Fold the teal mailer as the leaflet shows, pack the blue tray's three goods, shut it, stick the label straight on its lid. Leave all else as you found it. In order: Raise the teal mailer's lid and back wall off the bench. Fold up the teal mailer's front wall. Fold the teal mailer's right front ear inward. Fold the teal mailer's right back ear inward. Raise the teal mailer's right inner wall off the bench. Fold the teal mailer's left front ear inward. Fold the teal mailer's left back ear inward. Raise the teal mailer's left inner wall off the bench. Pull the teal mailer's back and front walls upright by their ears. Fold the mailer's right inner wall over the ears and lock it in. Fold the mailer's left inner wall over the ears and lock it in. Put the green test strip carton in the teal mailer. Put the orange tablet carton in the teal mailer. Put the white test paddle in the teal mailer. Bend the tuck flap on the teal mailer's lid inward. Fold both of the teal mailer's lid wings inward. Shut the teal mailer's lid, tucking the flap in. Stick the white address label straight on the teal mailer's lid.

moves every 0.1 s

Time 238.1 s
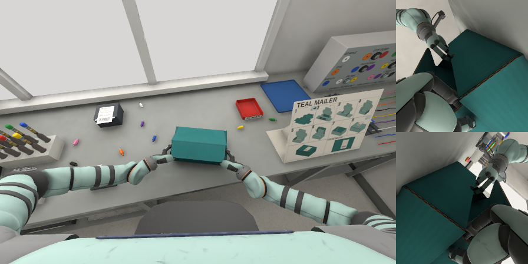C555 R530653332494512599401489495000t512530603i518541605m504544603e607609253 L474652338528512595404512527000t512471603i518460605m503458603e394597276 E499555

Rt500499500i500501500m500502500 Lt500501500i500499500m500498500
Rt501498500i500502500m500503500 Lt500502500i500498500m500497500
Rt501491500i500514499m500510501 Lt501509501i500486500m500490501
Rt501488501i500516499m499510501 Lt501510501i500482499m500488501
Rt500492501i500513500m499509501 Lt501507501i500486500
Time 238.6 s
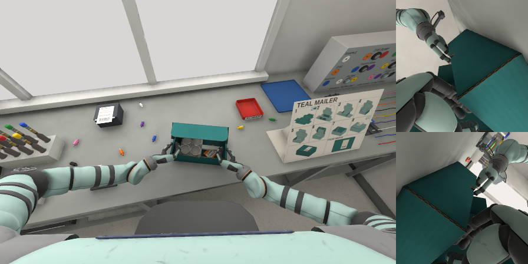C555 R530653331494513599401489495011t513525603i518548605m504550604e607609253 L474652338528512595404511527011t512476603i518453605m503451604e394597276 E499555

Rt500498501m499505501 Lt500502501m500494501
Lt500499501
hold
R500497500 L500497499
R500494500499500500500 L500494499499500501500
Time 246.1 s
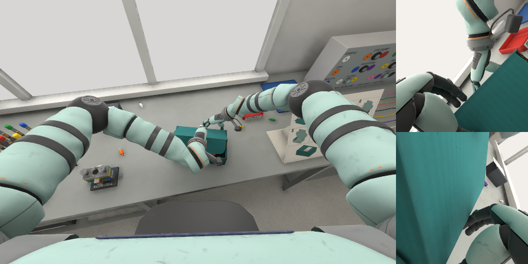C555 R521660366501599510401500511065t513500604i517578605m503578605e567564316 L506636336504594534490534407048t512491604i518431605m503430605e435572311 E499555

L500506509495500501500
L499504507496500501500
hold
Lt502496500
Ri501500500 L499500501500499500500
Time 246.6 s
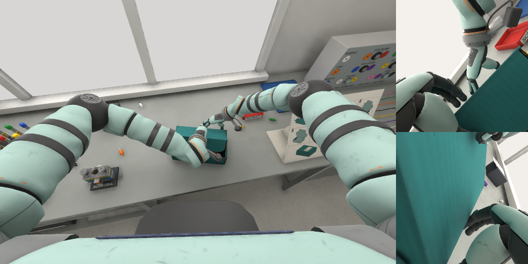C555 R521660366501599510401500511065t513500604i517578605m503578605e567564316 L506638338504596529489529405049t513492604i518431605m503430605e435570311 E499555

hold
L499505500505499500500t501495500
L499510499510499500500
Ri502500500 L499512496513500499500
L499513494513500499500e499531487
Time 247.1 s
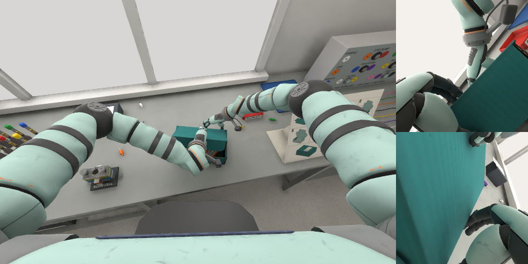C555 R521660366501599510401500512065t513500604i517578605m503578605e567564316 L506641337505592540490540409048t513491604i518431605m503430605e436577309 E499555

L498512493509500500500t501495500e497529486
R499498498 L498510493e497520489
L499508495500499500500t501496501i500501501e498512493
L499507496497499500500m501502501e498508495
L499506493494500501500i500503501m501503501e497504498
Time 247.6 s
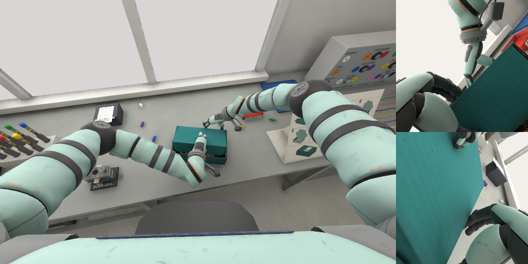C555 R521660366501599510401500512065t513500604i518578605m503578605e567564316 L505646334506589545491546412051t513492605i518429606m503428605e434587304 E499555

Ri501501500 L500506490491500502500t500492499i500504500m500502500
L500508490489500502500i500506499m500503499
L499508491488500502500m500504499
R500497502i499500500 L498508493489500501500t500497499m500505499
R502495506 L499508495490500501500t500496500i500505500m500505500
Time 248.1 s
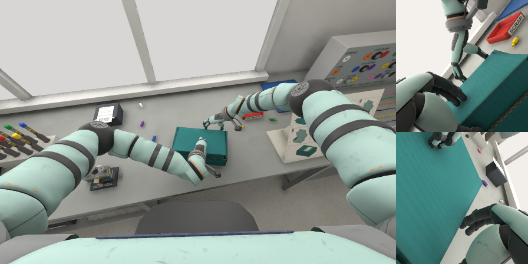C555 R521659366501599510401500511065t513500604i519578605m503578605e566563316 L505650329503595530490530405044t513486604i518431605m503428605e433587304 E499555

R515488506 L499507497491500501500t500497500i500505500m500505500
R530478504 L499505498492500501500t499506500i500498500m500502500e502493504
R538472502 L500503499494500501500
R540472502 L501502499495500501500
R527481501 L500503499t500503500
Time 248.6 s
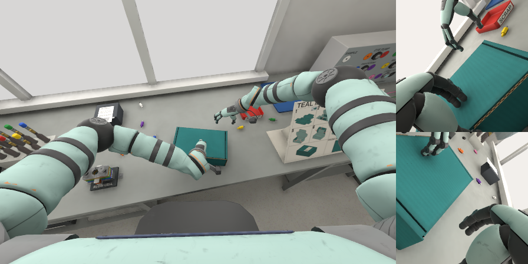C555 R534650369501599511401500511065t513500604i518578605m503578605e577554315 L505654328502599516489516402045t512489604i518431605m503431605e434584305 E499555

L499504499
R500497499
hold
L499500499499500500500m501501501
R499499499
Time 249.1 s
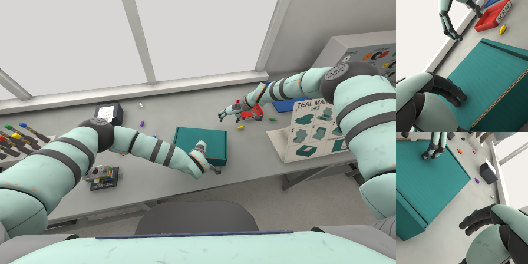C555 R539647369501599510401500511065t513500604i518578605m503578605e579552315 L505655328501599514489514402048t512491604i518431605m504430605e434585305 E499555

Lm500501501
Lm500501501
hold
hold
R499498499
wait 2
R499493482498503500500t500503500i500498500m500498500 L500499501
R499487465496506501500t500508500i500492500m500492500 L500496502
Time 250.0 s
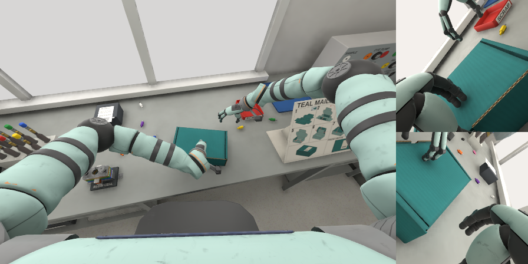C555 R539646366501600509401500513065t513501604i518578605m503578605e581550315 L505655328501599514489514402047t512491604i518431605m504432605e434584305 E499555

R499484459496507501500t500513500i500488500m500488500 L500490501m500500501
R499484458496507501500t500513500i500488500m500488500 L500484499
R499484459495507501500t500511500i500489500m500489500 L499475497m500500499e496487506
R499485462495507501500t501510499i500494499m500497499 L494469498e491482507
R499490476t500499500i500499500m500499500 L474478506501501498500m500499499e471481503
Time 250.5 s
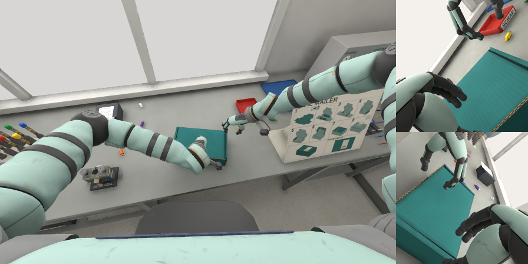C555 R538639345500600502404500527033t513517604i518562605m503563605e592537310 L504645328501599514489514402047t512491604i518431605m504432605e431579308 E499555

R499496491498501500500t500501500i500498500m500498500 L453493514501503496500m500499500e452479497
Rt501512498i500490499m500494500 L443499518502504496500e446477492
Rt500501500i500499500m500499500 L441500519502504496500e447476487
Rt500506499i500496499m500498500 L442500518501504496500e451478482
Rt499495501i500504501m500501501 L443499517501504496500e455477479
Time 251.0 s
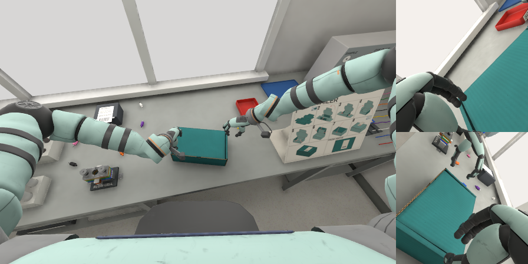C555 R539638342500600500404500527025t513522604i518558605m503561605e594535309 L476643338510598516484518403047t513491604i518431605m504431605e404567302 E499555

L444499517502503496500e460479477
L444500517502503496500e466483476
L444500518502504496500
L443500518502504496500
L443500518503502498500
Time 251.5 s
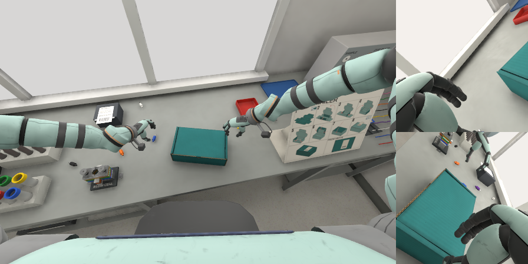C555 R538638342500600500404500527029t513519604i518560606m503561606e593535309 L448643347518597519479522405047t513491604i518431605m504431605e384558288 E499555

L444499517504498500500
L446499516509492503500e487506480
L447499516513486507500
L448498517515482509500
L448499516516481510500
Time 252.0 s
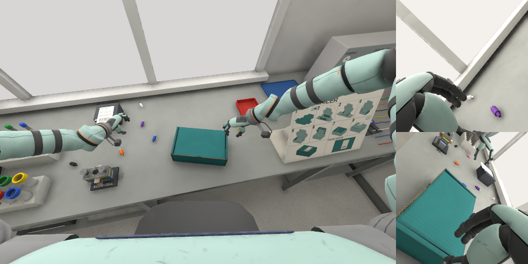C555 R539638343500600500404500527030t513519604i518560606m503561606e594535309 L414644359506592538492538408047t513491604i518431605m504431605e377562277 E499555

L448499516517480511500e502520495
L448499517517480511500e506522500
L449500518517480511500e510526502
L452500516515481510500e512527504
L472499509510488506500e510518504
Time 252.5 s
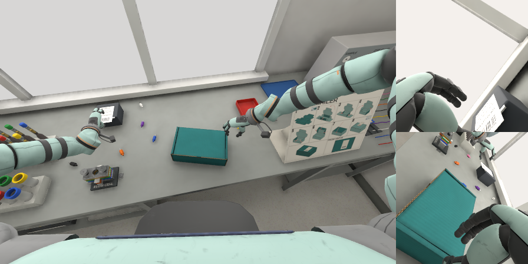C555 R539638343500600500404500527030t513519604i518560606m503561606e594536309 L383644369471576559513564424047t513491604i518431605m504431605e380574275 E499555

L493499502
hold
hold
L502498499
hold
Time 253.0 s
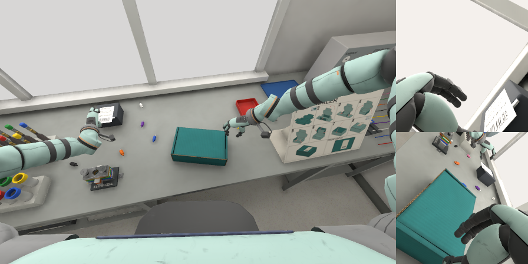C555 R538638343500600500404500527030t513519604i518560606m503561606e594536309 L381644370468573560514567427047t513491604i518431605m504431605e381576276 E499555

L502498500
R502499499 L503498500
hold
hold
hold
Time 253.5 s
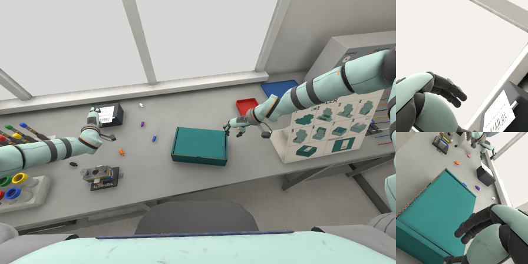C555 R539638342500600500404500527030t513519604i518560606m503561606e594536309 L381644370468573560515567427047t513491604i518431605m504431605e381576276 E499555

L499510502502500501500t500496500i500504500m500504500
L497521504504500501500t500494500i500505500m500505500
L498522504i500505500m500505500
L499518503t500496500i500505500m500505500
L499511505t500497500i500502500m500501500
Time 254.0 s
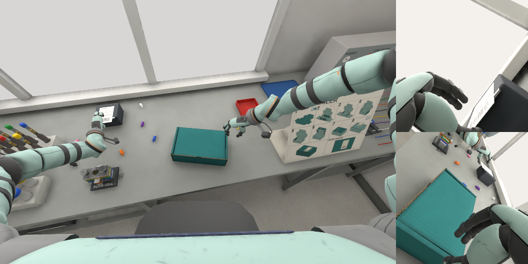C555 R539638343500600500404500527030t513519604i518560606m503561606e594536309 L380653372467571563514569429037t513485604i518436605m504436605e388585278 E499555

L499503506t501484497i500510499m500505499
L500499504t500500501i500500501m500501500
Lt501487498i500509499m500506499
Lt500506501i500497500m500499500
Li500498500
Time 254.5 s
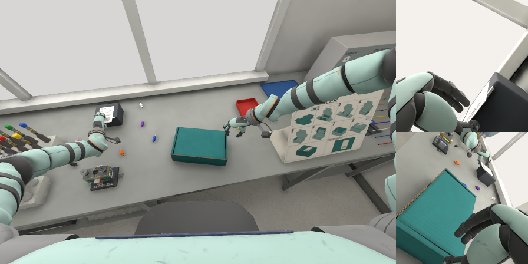C555 R539638342500600500404500527030t513519604i518560606m503561606e594536309 L380655375467571563514569429021t513476603i518443605m504441605e390587280 E499555

hold
hold
L500498499
hold
L500499498
hold
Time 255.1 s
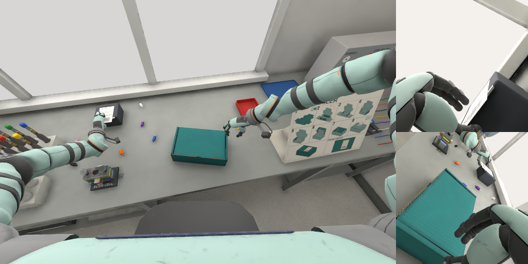C555 R539638342500600500404500527030t513519604i518560606m503561606e594536309 L380655374467571563514569429032t513483604i518439605m504438605e390587280 E499555

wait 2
Lt500495500i500505500m500504500
hold
Li500505500
Lt500496500i500505500m500504500
Li500505500m500504500
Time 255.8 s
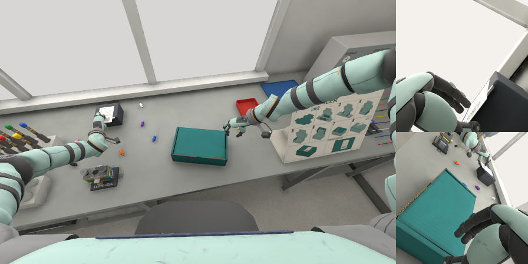C555 R539638342500600500404500527030t513519604i518560606m503561606e594536309 L380655374467571563514569429021t513477604i518445605m504443605e390587280 E499555

Lt500497500i500505500
Lt499497500i500505500m500504500
Lt499497500i500505500m500504500
Lt500496500i500505500m500504500
Lt500496500i500506500m500504500
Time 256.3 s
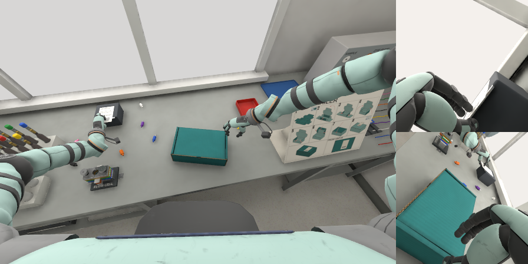C555 R539638342500600500404500527030t513519604i518560606m503561606e594536309 L380655374467571563514569429010t513473604i518452606m504449605e390587280 E499555

Lt500496500i500506500m500504500
Lt500496500m500504500
Lt500501500i500500499m500504500
Lm500504500
Lm500504500
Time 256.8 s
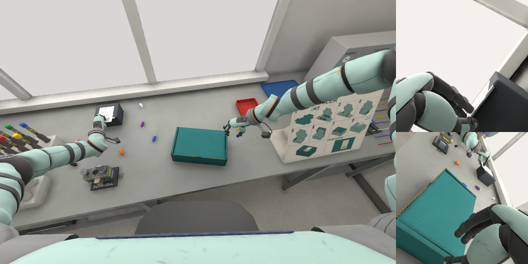C555 R539638343500600500404500527030t513519604i518560606m503561606e594536309 L380655374467571563514569429006t513473605i518454605m504454605e390587280 E499555

Lm500504501
Lt500493499i500505499m500500499
Lt501491498m500500499
hold
Lt501492498i499505498
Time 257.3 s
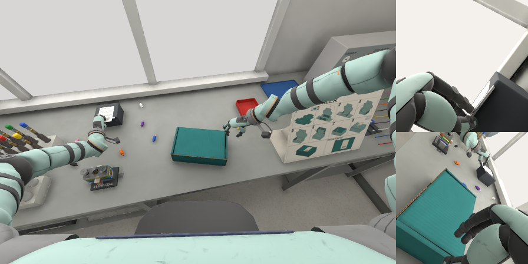C555 R539638343500600500404500527030t513519604i518560606m503561606e594536309 L380655374467570563514569429003t513471604i518455606m504455605e390587280 E499555

Lt500494498i499506497m500501499
hold
Lt501493498i499507498m500502500
L500498500t501492498i499507498m500502500
L500496502t501491497i499508497
L500495502t501489497i500508497m500502499
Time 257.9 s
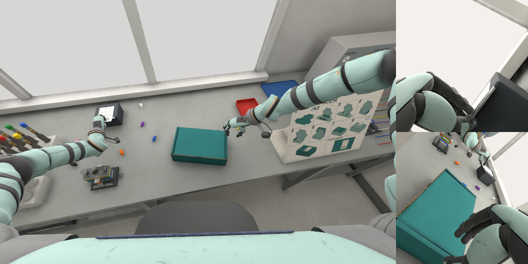C555 R539638343500600500404500527030t513519604i518560606m503561606e594536309 L380654375467570563514569429001t513470604i517456605m504456604e390587280 E499555

L499495502t502488496i500508496m500502499
L499495502t502489496i500509496
L500494501t502489496i499510496m500503499
L500495500t502488496i499510496
L500496499
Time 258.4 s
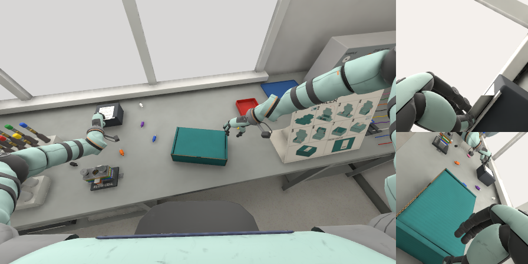C555 R539638343500600500404500527030t513519604i518560606m503561606e594536309 L379652375467571563514569429000t513467603i518457605m503458604e389585280 E499555

Li499511495m500503498
Lt501493498i498508497m500502499
hold
L502495497t500490496i496509496
L502490494t500492497i499507496e493491499
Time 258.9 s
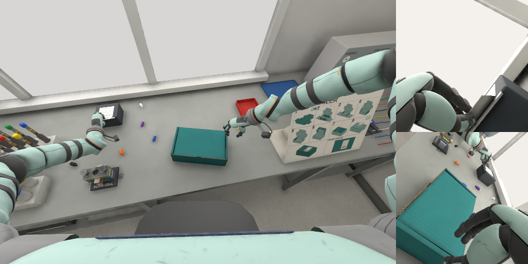C555 R539638342500600500404500527030t513519604i518560606m503561606e594536309 L379651375467571563514569429000t513468604i517458605m503458604e388585279 E499555

L502483491
L502475490i500506497
L502468490501500501500t501492497
L502461492503500501500t501490496i499507497m501503498
L501460494504500501500t501488496i499509496e486477492
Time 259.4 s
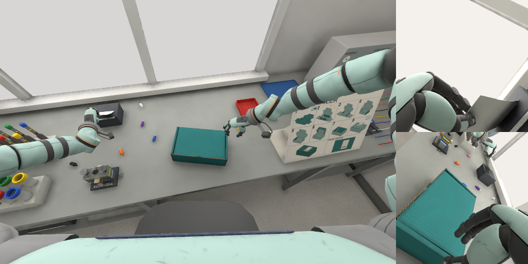C555 R539638342500600500404500527030t513519604i518560606m503561606e594536309 L380639371466570563514570430000t513467604i518459604m503457604e379574274 E499555

L501464496505500501500m501504498e490480494
L514475495505501501500
L537488490504503501500t501490496i498507497m500503498
L554498486503504501500t501488496i498508497m500504498e505512502
L559500485503504501500t501487495i498508496e508516505
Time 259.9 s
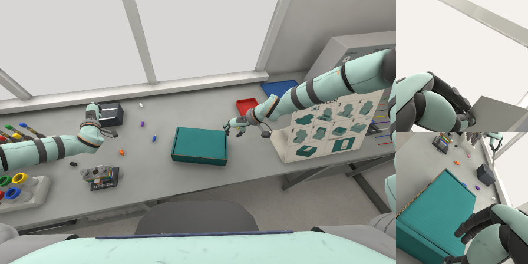C555 R539638343500600500404500527030t513519604i518560606m503561606e594536309 L391627367467564569511575435000t513467604i518459604m504457604e377571272 E499555

L559500485503504502500i499509496e511519507
L558501485503505502500t502487495m500505498e513522507
L558501485502505501500e515523508
L558501484502504501500e519525509
L558500485503504501500t501489496m500504498e522526509
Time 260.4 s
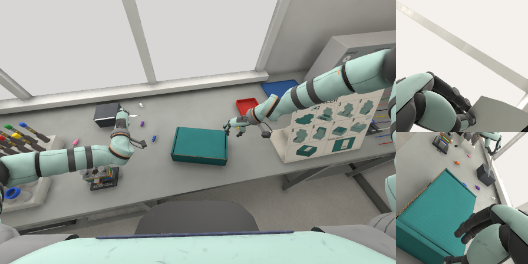C555 R539638342500600500404500527030t513519604i518560606m503561606e594535309 L423627359471560574504578438000t513467604i519459604m504458604e385583276 E499555

L558500485503505501500t501490496i498507497e525526509
L558501484503505501500t501492497i498506497m500503498e528526509
L557500485503505501500e531526509
L557501485503505501500e534525509
L557501485503504502500t501489496i499507497e537523509
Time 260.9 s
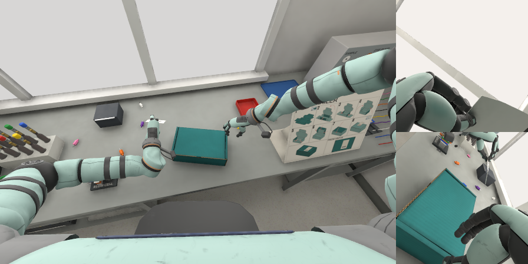C555 R539638343500600500404500527030t513519604i518560606m503561606e593536309 L458628351477555580496582443000t513468604i518459604m504458604e401598280 E499555

L557500485503504501500t501490497e539521508
L557500484502505501500t501489496e541518506
L557500484502505501500t502487495i498509496m500504498e543516505
L557500485503505501500e545513504
L557501485503505501500e546511503
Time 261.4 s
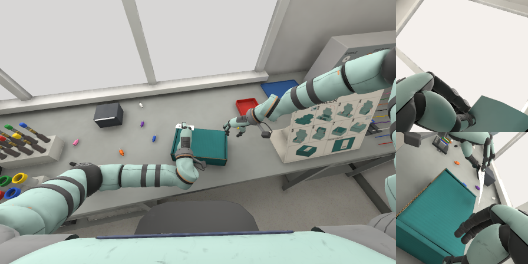C555 R539638343500600500404500527030t513519604i518560606m503561606e593536309 L490629343482550585490585448000t513467604i516459605m504458604e424608283 E499555

L556500485502505501500e547508501
L543500488501504501500e537505500
L520499493
hold
Lt502490496i501508496
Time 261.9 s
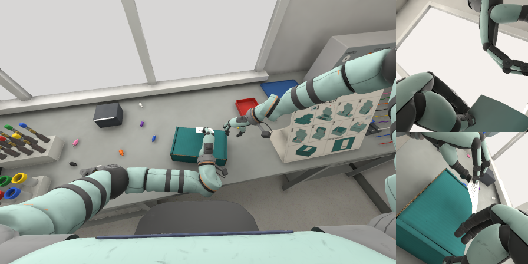C555 R538638343500600500404500527030t513519604i518560606m503561606e593535309 L508629339485548587486586450000t512467604i515459605m504458604e438611283 E499555

Lt501492497i502507497m500502499
hold
hold
L498499499i499506497
hold
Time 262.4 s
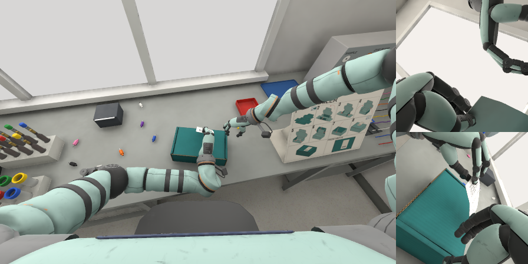C555 R539638343500600500404500527030t513519604i518560606m503561606e593536309 L508629339485548586486585450000t513468604i518460604m504458604e438611283 E499555

hold
hold
L499502500501496492500
L499506500501492486500
L500509498501494490500
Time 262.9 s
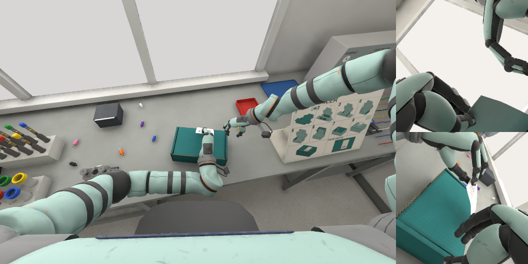C555 R539638343500600500404500527030t513519604i518560606m503561606e593536309 L508631339486549586498587450000t512467604i517459604m504458604e442613279 E499555

L500511498500498496500
L499513497
L498515494
L498516491e503503495
L498516489
